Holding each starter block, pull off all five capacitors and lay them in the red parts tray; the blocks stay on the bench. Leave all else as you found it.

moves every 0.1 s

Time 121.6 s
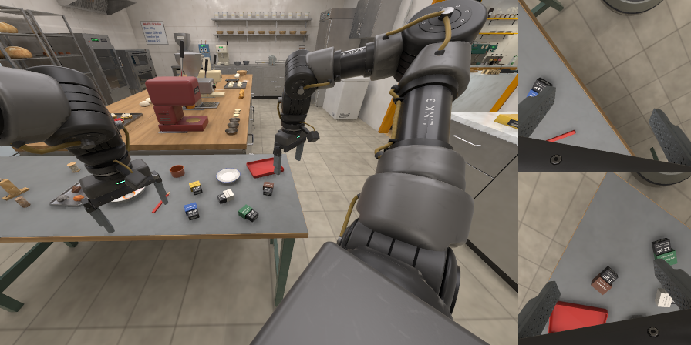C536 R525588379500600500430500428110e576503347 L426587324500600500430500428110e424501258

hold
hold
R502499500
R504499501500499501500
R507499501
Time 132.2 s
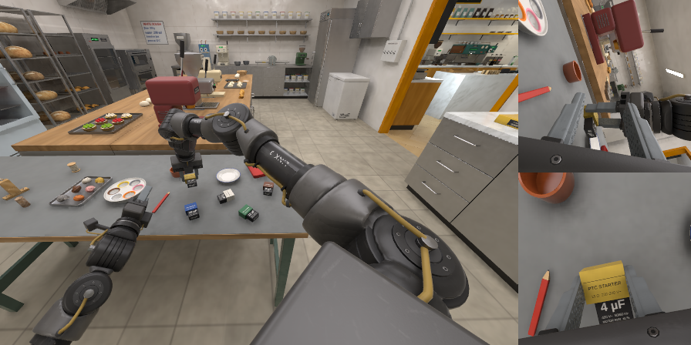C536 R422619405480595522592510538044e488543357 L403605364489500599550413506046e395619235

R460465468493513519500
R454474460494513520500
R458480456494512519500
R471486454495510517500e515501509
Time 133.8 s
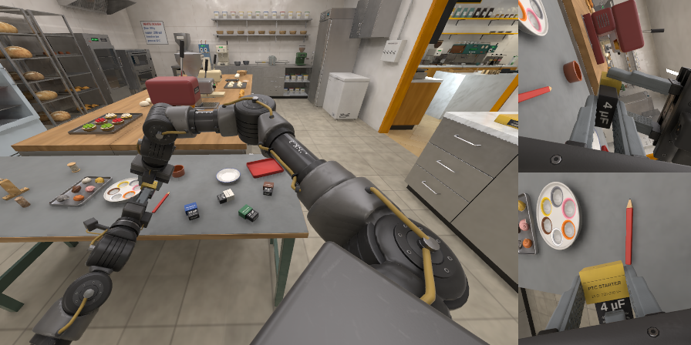C536 R401605373449584520586550510044e497540362 L403605365488500599550413506019e395619235

hold
L500499499
L501499497
L501499495
L501499491
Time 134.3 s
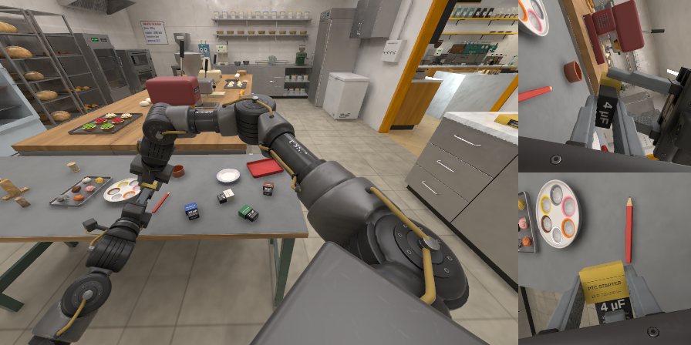C536 R401605372449584519586550510044e497540362 L403605364488501599550413507019e395619234

L502499488
L503499486
L503499484
L503500484
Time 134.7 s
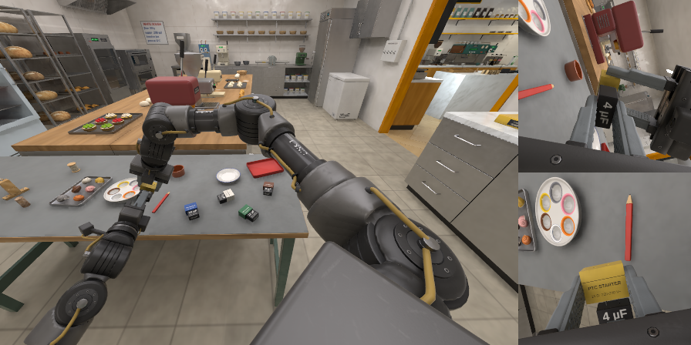C536 R402605373449584520586550510044e497540362 L404604359488500599550413506019e394620232

L502500487
L501500495
hold
hold
hold
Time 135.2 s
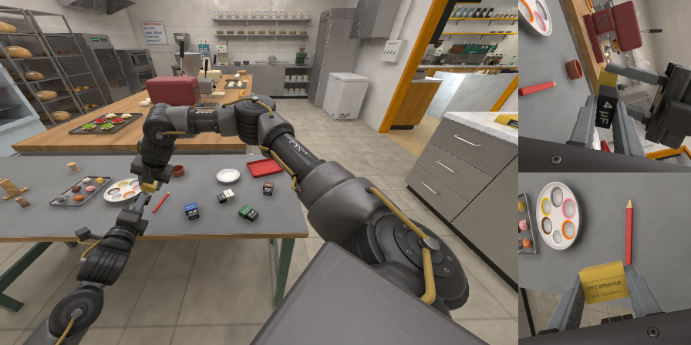C536 R401605373449584520586550510044e497540362 L404605357489500599550413506019e393621229

R501501512500499498500
R505503526501497496500
R518509538503493490500
R531514545505489484500
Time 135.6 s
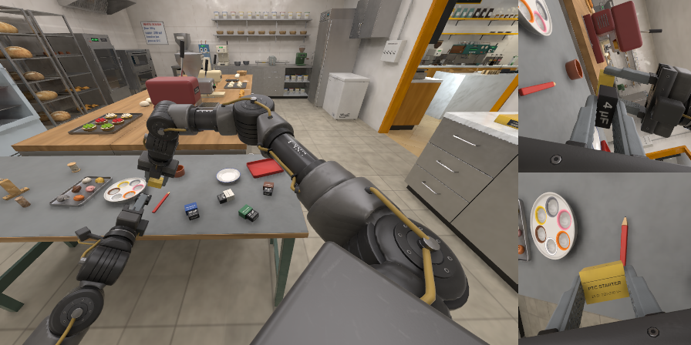C536 R405607383455587519589543516044e497540362 L404605357488500599550413506019e393621229

R539517548506488481500
R540521547506487480500
R537532541507487480500
R529542532507488481500
